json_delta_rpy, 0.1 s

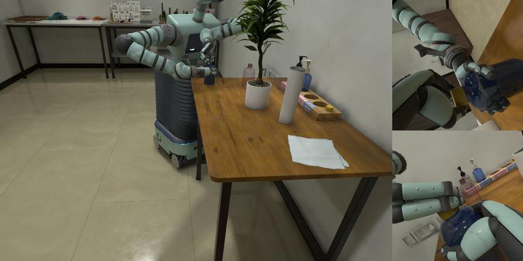R 415 -98 802, -48 85 -21, 87 49 2, 34, tips 14 16 102, 18 62 103, 4 62 105. L 436 -111 851, 85 8 -53, -10 100 0, 4, tips 11 -33 101, 14 -56 104, 3 -44 100. Base. Camera 1462 -926 1180, -71 50 -49, 57 82 2

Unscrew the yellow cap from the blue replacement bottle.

{"right": {"grip": 0.23}, "left": {"grip": 0.09, "thumb": {"thumb_x": 0.2, "thumb_y": 1.3, "thumb_z": 0.4}, "index": {"index_x": -0.7, "index_y": -1.9, "index_z": 0.4}, "middle": {"middle_x": -0.4, "middle_y": -1.3, "middle_z": 0.1}}}
